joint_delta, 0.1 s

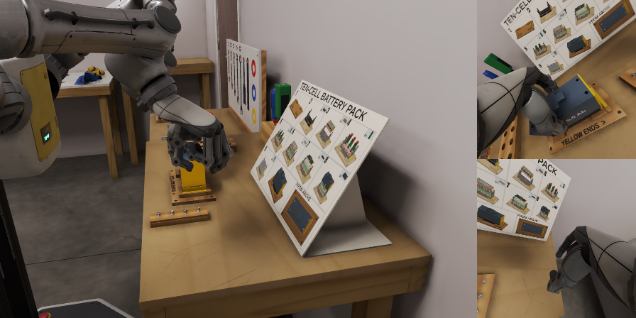R joints 115 101 -105 128 -107 76 -99, 482 -383 172, 0 0 -100, 87 -50 0, 19, tips 15 24 122, 18 72 123, 7 47 80, -11 44 71. L joints 121 25 -102 111 -105 69 -65, 483 -76 89, 1 3 -100, -100 0 -1, 70, tips 12 -8 134, 26 -93 135, 7 -94 135, -11 -44 69. Torso joints 639. Base. Camera 419 -1038 448, 18 91 -36, 98 -21 -2

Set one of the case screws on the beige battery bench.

R500500500500500500500495t501504500i500496500m500500499r500500500 L500500500500500500500499t500500500i500500500m500500499r500501502 B500500500
